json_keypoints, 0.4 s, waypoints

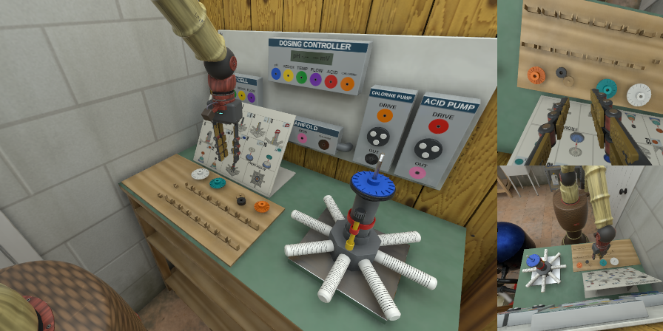R 661 16 177, 0 -1 -100, -2 100 -1, 36. Base. Camera 113 -348 571, 73 39 -56, 45 -89 -3
{"arm": {"points": [661.1, 16.6, 297.0, 661.6, -12.1, 177.2, 660.5, 43.7, 176.8]}, "base": [0.0, 0.0, 0.000]}

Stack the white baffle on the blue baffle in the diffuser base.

{"arm": {"points": [689.5, 158.1, 218.2, 698.1, 131.0, 98.3, 684.2, 184.9, 98.1]}}
